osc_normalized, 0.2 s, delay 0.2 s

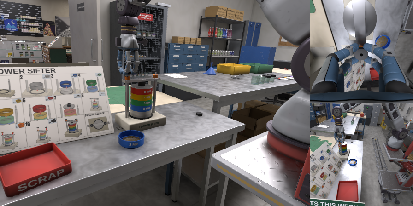R 869 138 255, 0 0 -100, -100 2 0, 10, tips 19 -13 145, 18 13 145, -18 14 146, -18 -15 146. Base. Camera 115 541 382, 77 -57 -29, -58 -81 6

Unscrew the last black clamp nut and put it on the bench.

[0.000, 0.000, 0.000, 0.000, -0.002, -0.444, 0.56, 0.000, 0.000, 0.000, 0.000, -0.006, 0.000, 0.000, 0.000, 0.000, 0.000, 0.000, 0.000, 0.000, 0.000, 0.000]
